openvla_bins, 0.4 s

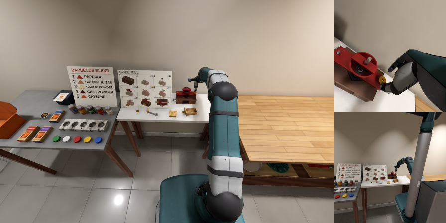R 229 -190 975, -1 65 76, 11 -75 65, 23, tips 15 21 124, 15 73 126, 6 43 75. Base. Head 0 49. Camera 747, 0 -66 -75

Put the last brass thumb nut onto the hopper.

78 132 92 144 118 113 60 128 128 128 128 128 128 128 128 128 128 128 128 128 128
